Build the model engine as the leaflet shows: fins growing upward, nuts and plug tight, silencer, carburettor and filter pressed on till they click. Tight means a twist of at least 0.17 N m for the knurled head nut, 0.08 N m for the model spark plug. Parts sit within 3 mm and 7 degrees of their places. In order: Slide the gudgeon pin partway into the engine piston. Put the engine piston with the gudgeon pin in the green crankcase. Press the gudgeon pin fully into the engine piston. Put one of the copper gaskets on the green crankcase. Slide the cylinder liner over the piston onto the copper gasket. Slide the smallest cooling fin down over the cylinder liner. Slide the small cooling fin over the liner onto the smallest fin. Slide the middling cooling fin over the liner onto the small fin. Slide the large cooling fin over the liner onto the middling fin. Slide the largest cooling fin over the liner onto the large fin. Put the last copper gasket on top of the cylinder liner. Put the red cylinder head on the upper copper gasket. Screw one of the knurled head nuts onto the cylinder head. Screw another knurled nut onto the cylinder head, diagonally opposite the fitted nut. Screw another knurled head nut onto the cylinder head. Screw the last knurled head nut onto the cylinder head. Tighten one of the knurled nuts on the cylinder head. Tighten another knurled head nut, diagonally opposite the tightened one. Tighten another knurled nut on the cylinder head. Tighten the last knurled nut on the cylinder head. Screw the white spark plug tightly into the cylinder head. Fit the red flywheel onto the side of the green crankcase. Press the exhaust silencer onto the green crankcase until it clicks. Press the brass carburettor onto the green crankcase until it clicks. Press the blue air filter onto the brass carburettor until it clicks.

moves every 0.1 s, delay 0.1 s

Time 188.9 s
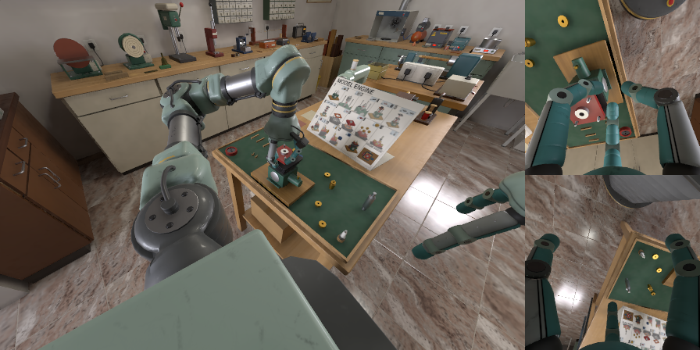C545 R575561273500600500448500586142t500418647i571541647m429541647e609519214 L511585351500600500445500417030t500524646i520489646m480489646e446548363 E559545

L519515483500459500500t500501500
L520517482500454500500
L521517482500451500500
L521518482500450500500
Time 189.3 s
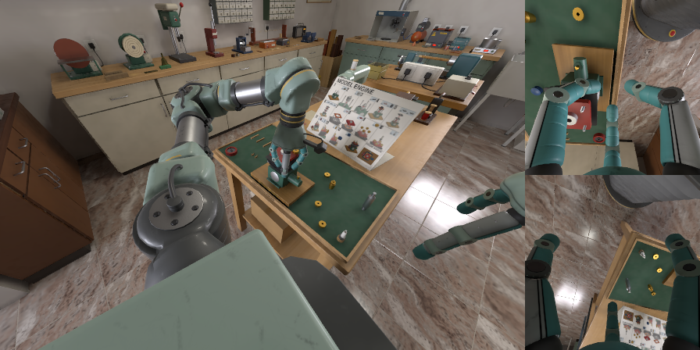C545 R575561273500600500448500586142t500418647i571541647m429541647e609519214 L518591346500600500491500400038t500527647i523487646m477486646e454551365 E559545

L521518481500450500500
L521518481500451500500
L521518481500451499500
L521517482500451499500
